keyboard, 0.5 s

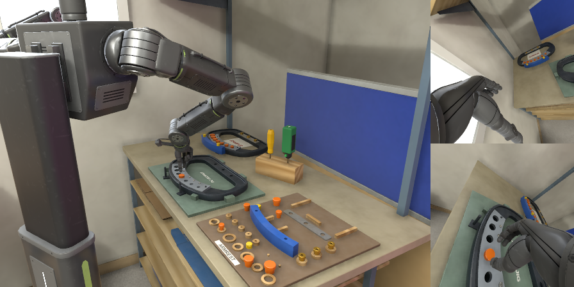R -145 526 1220, 0 100 -3, 5 3 100, 31, tips 13 17 105, 20 61 105, 5 61 105, -9 34 56, -18 32 50. L -523 121 1420, 1 100 0, -54 0 -84, 81, tips 13 10 103, 18 -89 104, 3 -90 105, -11 -90 102, -24 -88 86. Base. Camera 609, -1 33 94, 100 2 0

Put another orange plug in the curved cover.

R> r26
